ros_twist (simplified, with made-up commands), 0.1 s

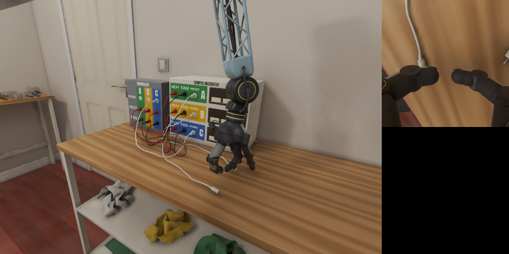R 575 -137 869, -17 6 -98, 92 -36 -18, 16, tips 0 -21 158, 30 123 159, 0 19 160, -30 123 158. Camera 39 -326 1222, 81 49 -33, 53 -85 3

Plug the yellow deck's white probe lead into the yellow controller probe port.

twist: {linear: {x: 0.186, y: -0.001, z: 0.032}, angular: {x: -0.30, y: -0.29, z: -0.60}}
gripper: {position: 0.016}
thumb: {thumb_x: 0.000, thumb_y: 0.000, thumb_z: 0.000}
index: {index_x: 0.000, index_y: 0.000, index_z: 0.000}
middle: {middle_x: 0.000, middle_y: 0.000, middle_z: 0.000}
ring: {ring_x: 0.000, ring_y: 0.000, ring_z: 0.000}
